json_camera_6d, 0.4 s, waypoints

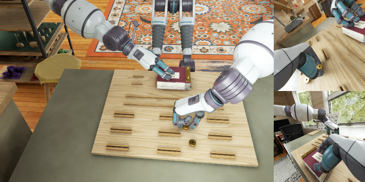R 125 -94 1070, 74 37 56, 33 52 -79, 49, tips 23 24 153, 30 93 154, 6 94 155. L 180 123 914, 6 71 70, 99 4 -12, 9, tips 21 -36 153, 23 -78 156, 9 -55 92. Base. Camera 772, -5 -71 -70
{"right": {"position": [0.125, -0.094, 1.070], "rotation": [0.584, -0.767, -0.265, 0.327, 0.521, -0.788], "gripper": 0.049, "thumb": [0.023, 0.024, 0.153], "index": [0.030, 0.093, 0.154], "middle": [0.006, 0.094, 0.155]}, "left": {"position": [0.180, 0.123, 0.914], "rotation": [0.115, -0.701, 0.704, 0.992, 0.041, -0.121], "gripper": 0.009, "thumb": [0.021, -0.036, 0.153], "index": [0.023, -0.078, 0.156], "middle": [0.009, -0.055, 0.092]}, "base": [0.000, 0.000, 0.000]}

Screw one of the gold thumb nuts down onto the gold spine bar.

{"right": {"position": [0.124, -0.088, 1.075], "rotation": [0.587, -0.765, -0.265, 0.326, 0.523, -0.788], "gripper": 0.053, "thumb": [0.015, 0.019, 0.152], "index": [0.030, 0.093, 0.154], "middle": [0.005, 0.093, 0.155]}, "left": {"position": [0.179, 0.102, 0.903], "rotation": [0.106, -0.701, 0.705, 0.993, 0.034, -0.115], "gripper": 0.000, "thumb": [0.022, -0.048, 0.151], "index": [0.025, -0.066, 0.153], "middle": [0.009, -0.055, 0.086]}, "base": [0.000, 0.000, 0.000]}
